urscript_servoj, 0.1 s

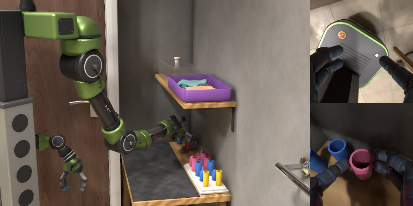R joints 3 23 70 47 -46 61, 801 -216 792, 79 -18 -59, -22 -98 0, 37, tips 0 -27 145, 12 27 146, -12 26 147. L joints -34 -32 117 23 -52 142, 258 60 645, 0 0 -100, 45 -89 0, 56, tips 0 37 145, 12 -36 147, -12 -36 146. Torso joints 528. Base. Camera -873 -1267 1480, 77 59 -24, 61 -80 0
servoj([0.0451, 0.4097, 1.2224, 0.8143, -0.8017, 1.0596]) # right
rq_move(180) # right
set_thumb([0.000, -0.027, 0.145]) # right
set_index([0.012, 0.027, 0.146]) # right
set_middle([-0.012, 0.026, 0.147]) # right
servoj([-0.5956, -0.5522, 2.0500, 0.4050, -0.9037, 2.4786]) # left
rq_move(143) # left
set_thumb([0.000, 0.037, 0.145]) # left
set_index([0.012, -0.036, 0.147]) # left
set_middle([-0.012, -0.036, 0.146]) # left
set_torso([0.528])
set_base([0.000, 0.000, 0.0000])

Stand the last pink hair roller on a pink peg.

rq_move(202) # right
set_thumb([0.000, -0.021, 0.145]) # right
set_index([0.012, 0.021, 0.146]) # right
set_middle([-0.012, 0.020, 0.147]) # right
set_base([0.000, 0.000, -0.0001])
